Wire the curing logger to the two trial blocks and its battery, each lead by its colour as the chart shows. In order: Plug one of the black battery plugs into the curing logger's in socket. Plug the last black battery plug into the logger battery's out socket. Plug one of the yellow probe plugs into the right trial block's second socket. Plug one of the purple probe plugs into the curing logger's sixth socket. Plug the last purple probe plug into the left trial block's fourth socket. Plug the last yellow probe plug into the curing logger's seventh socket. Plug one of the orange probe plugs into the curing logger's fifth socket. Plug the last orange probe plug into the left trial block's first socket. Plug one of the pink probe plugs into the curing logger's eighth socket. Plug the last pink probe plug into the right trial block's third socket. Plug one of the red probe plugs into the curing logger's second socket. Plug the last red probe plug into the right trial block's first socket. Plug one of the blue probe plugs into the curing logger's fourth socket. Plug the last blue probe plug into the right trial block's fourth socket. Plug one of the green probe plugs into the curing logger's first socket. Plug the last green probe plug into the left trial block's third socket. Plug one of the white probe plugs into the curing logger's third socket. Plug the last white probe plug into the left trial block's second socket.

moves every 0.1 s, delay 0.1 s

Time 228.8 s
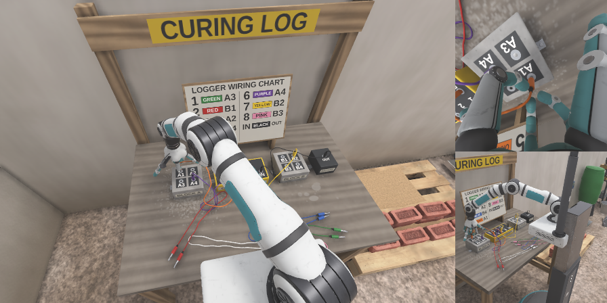C549 R443711409500600500476500597022t500481633i612464630m511515633r489515633l384462626e493593339

Rt500505500m497496500r503496500l502500502
Rt500505500m497495500l501500501
Rt500505500m497495500r503496500l501500501
Rt500505500m497495500r503496500
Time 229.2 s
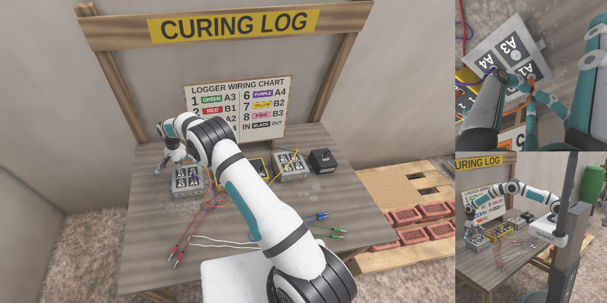C549 R443711409500600500476500597014t500485633i613464629m509512633r491513633l387463629e493593339

Rt500505500m497495500r503496500
Rt500505500m496495500r503496500
Rt500505500m495495501r504495500
Rt500500499m497498499r504495500
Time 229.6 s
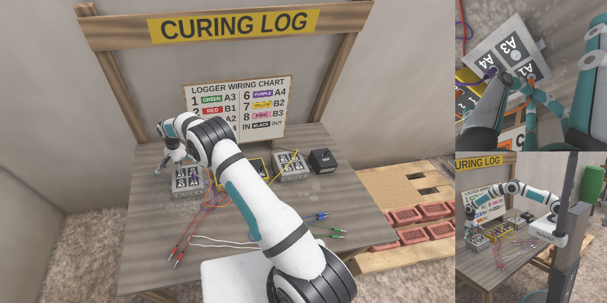C549 R443711409500600500476500597004t500491633i613464629m506507634r493508633l387463629e493593339

R502503499t500504497m496496496r503497497
R502508499t500506495i497501502m495495495r504496495l501501501
R502510499i497501503l502501502
R502512499t500507496i495501504l502501502
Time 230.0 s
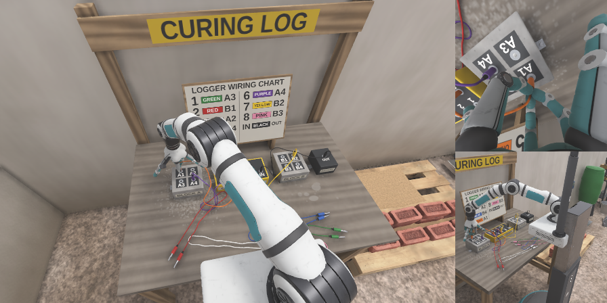C549 R443712410500600500476500597001t500491633i611464631m505506634r494507634l389464630e493594340

R502514498i495501504m495494496r504496496l503501503
R502514498t500508495i496501503m494494495
R502514499i496502503r505495495
R502516499t500509495i496502503m494493495r505494495l502501502
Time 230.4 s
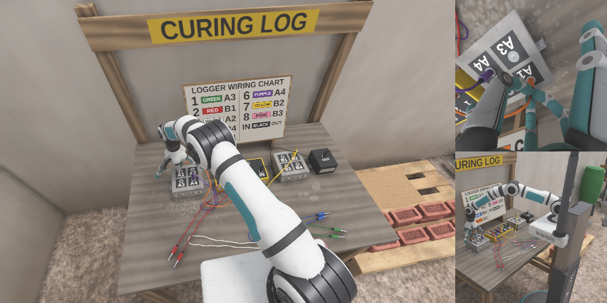C549 R442715410500600500476500597002t500491633i606465635m505506634r494507633l391465633e492596341

R503516498
R503515498t500511494i497501502m493492495r506494495l502501501
Rt500511492i497501502m493492493r507493494l502501501
hold
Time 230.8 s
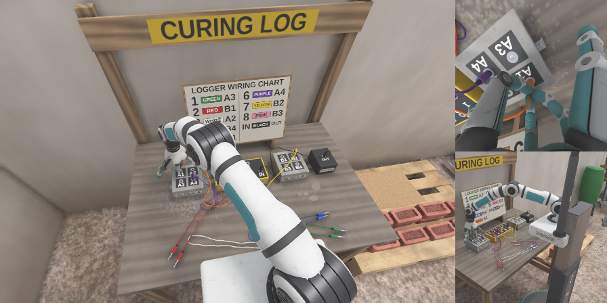C549 R442716411500600501476499597003t500490634i602467637m505506634r493507633l394466635e492597341

R504512498t500512492i498500502m493491493l503501502
R504507498t500507494i502499499m496496495r504496495l500500501
R503503498t500498497i508497494m501503497r499503498l495498496
R503499498t500492499i510497491m505509499r496508500l492497493
R503493499t500490500i510497492m506510500r495508501l493498494
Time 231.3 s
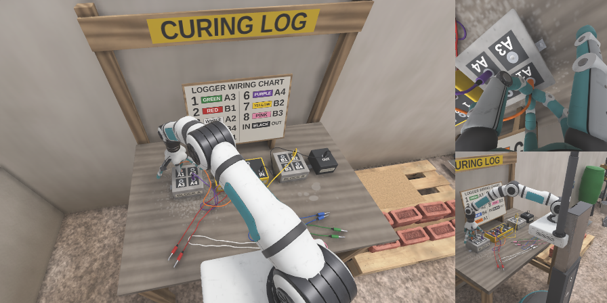C549 R442716410500600500476500597003t500490633i602467638m505506633r493507632l395466636e492597341

R502479499i506498495r496507501
R500466498t500499500m501502500r499501500
R493456497t500498500m502502500r499502500l499500499
R483452497t500495500m503504500r497504500
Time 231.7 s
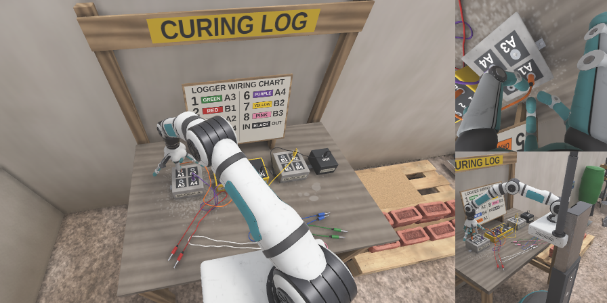C549 R443709409500600500476500597022t500481632i613463629m511515632r489515632l388464630e493591338

R466461496t500491500m505507500r495507500l498500498
R453474494r495506500
R451484493m503504500
R458487493
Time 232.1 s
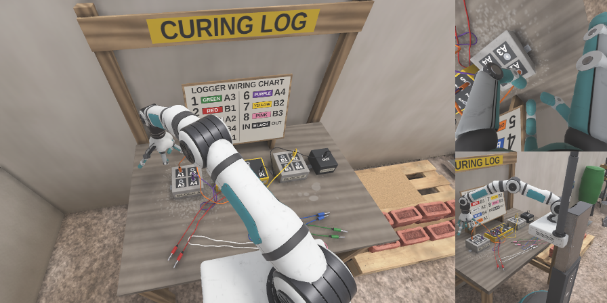C549 R431693408500600500476500597034t500474632i613463629m514520632r486520632l387464629e488590335

R474490489500502501500l501500500
R489493486500504501500t500503500m499499500r501499500l501500501
R506496485500504500500t500505500m497496500r503497500
R519500486500504500500t500505500
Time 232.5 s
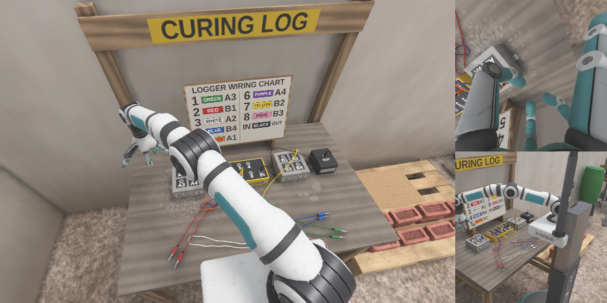C549 R416688404500600500479500598039t500473632i613463629m516522632r483522632l387464629e484596332

R529502485500506501500t500504500m497496500r503496500
R534503483500507500500t500501499m499499499r501499499
R538503481500508500500t500505497i498501502m497495497r503495497l504501503
R540504479500510500500t500501500i499500500m499499500r501499500l500499500
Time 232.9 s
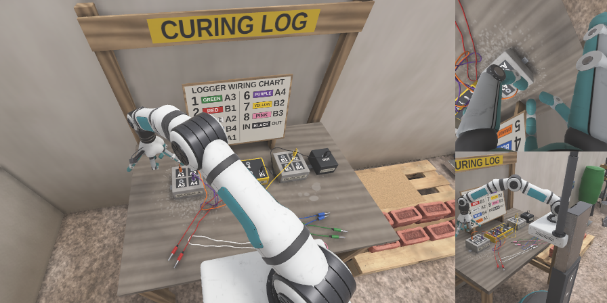C549 R426690398500600500487500599029t500478632i613463629m513518632r487518632l387464629e488581330

R545505477500512500500t500503499i499500501m498497499r502497499l501500501
R549506476500514500500t500498502i501499499m501501502r499501502l498499498
R553506474500516500500r500501501l499500499
R556506473499518499500
